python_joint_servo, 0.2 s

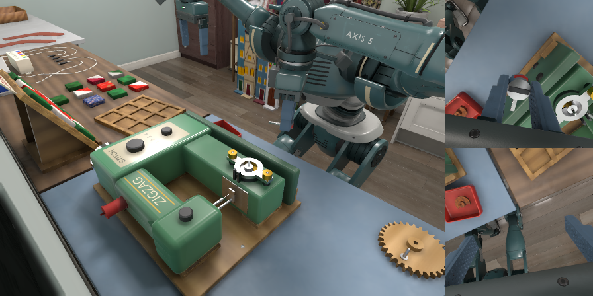R joints 145 54 -113 114 -53 98 -123, 347 -230 236, 0 0 -100, 0 -100 0, 110. L joints 117 51 -90 122 116 -98 21, 339 176 171, 0 0 -100, 80 60 0, 27. Torso joints 256. Base. Camera 723 543 471, -42 -69 -58, -85 53 -1
right.servo_j([2.525, 0.935, -1.976, 1.991, -0.925, 1.716, -2.153])
right.gripper.move(0.110)
left.servo_j([2.046, 0.881, -1.574, 2.136, 2.026, -1.711, 0.361])
left.gripper.move(0.027)
torso.move(0.256)
base.move(0.000, 0.000, 0.000)

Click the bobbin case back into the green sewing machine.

right.servo_j([2.525, 0.934, -1.975, 1.988, -0.923, 1.718, -2.154])
left.servo_j([2.080, 0.848, -1.647, 1.980, 2.005, -1.715, 0.680])
left.gripper.move(0.000)
